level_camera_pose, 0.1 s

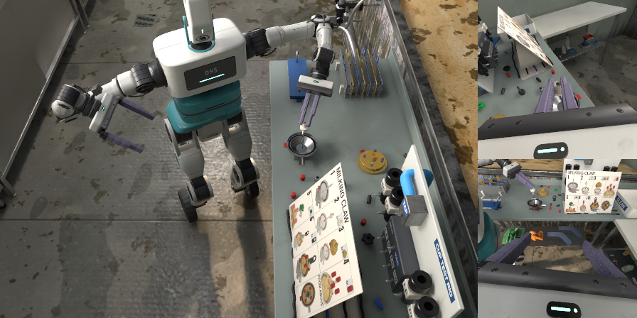R -362 1020 923, 81 58 -9, -16 7 -98, 128. L 191 1140 1055, -31 52 -79, -93 0 37, 17. Base. Camera 1327, -4 79 62, 100 5 0
R409755481581558491484507402128 L548785514469552421407500537017 B500500500

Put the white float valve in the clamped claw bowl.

L547786514469552421407500537009
